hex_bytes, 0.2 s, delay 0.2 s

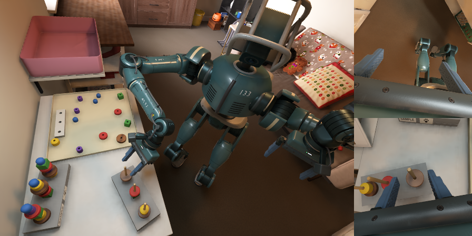R -70 641 282, -52 77 -38, -59 0 81, 57. L 438 458 245, 0 100 0, -81 0 58, 110. Base. Camera 778, 13 76 64, 98 -17 0

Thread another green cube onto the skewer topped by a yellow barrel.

747A127B88008008007BE800800800800800800000800800800
